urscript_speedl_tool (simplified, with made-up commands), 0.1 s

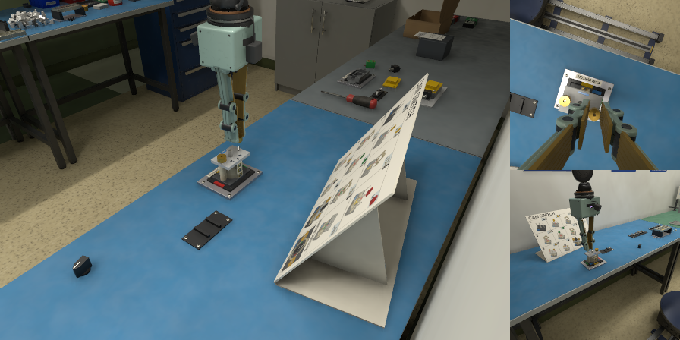R -49 428 742, 0 100 0, 45 0 89, 20. Base. Camera 553, 0 59 81, 100 1 0

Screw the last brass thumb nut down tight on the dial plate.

speedl(in_tool([0.000, 0.001, 0.030, 0.00, 0.00, 0.00]), a=5)
rq_move(233)
set_base([0.000, 0.000, 0.00])
